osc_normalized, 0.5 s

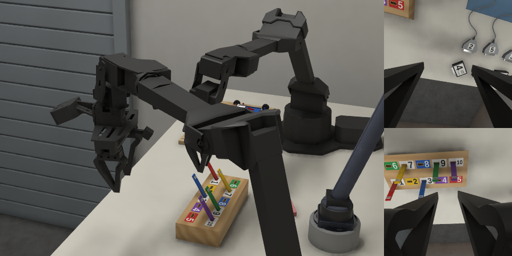R 267 15 156, 10 -3 -99, 17 99 -1, 27. L 391 158 190, -1 5 -100, 1 100 5, 66. Camera 99 1111 744, 15 -89 -42, -99 -17 0

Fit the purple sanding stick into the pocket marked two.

[-0.024, 0.086, -0.143, -0.003, -0.003, 0.002, 0.17, 0.000, 0.000, 0.000, 0.000, 0.000, 0.000, -1.00]
